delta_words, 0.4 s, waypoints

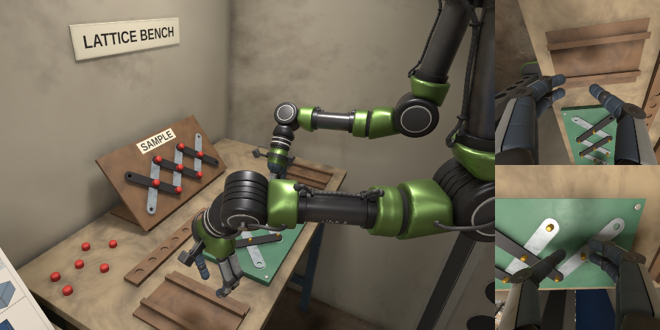R 114 563 886, 0 100 2, 38 -2 92, 34, tips 0 -26 146, 12 25 146, -12 25 147. L -41 517 471, 1 100 0, -77 1 64, 35, tips 0 26 145, 12 -26 147, -12 -26 146. Base. Camera 613, 2 47 88, 100 -5 0

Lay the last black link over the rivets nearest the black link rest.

R right 24 up 2 away 95 cw 36 open 1t500500500i500500500m500500500 L right 0 close 1t500500500i500500500m500500500 B500500500
